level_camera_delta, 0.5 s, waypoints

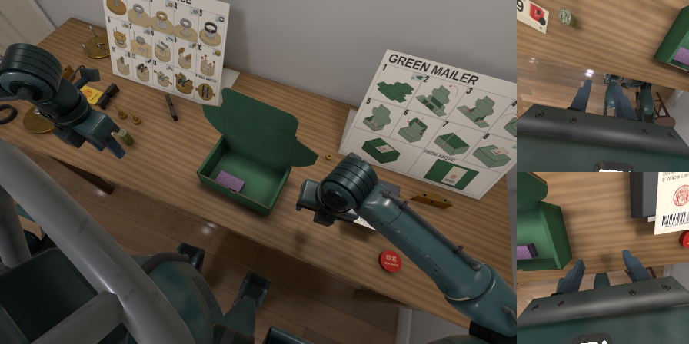R 149 535 156, 1 100 8, 95 1 -32, 69. L -319 465 275, 0 100 0, 93 0 -37, 40. Base. Camera 648, 3 90 43, 100 -3 0

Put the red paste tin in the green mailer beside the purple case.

R673513412506485498500 L500500500 B500500500
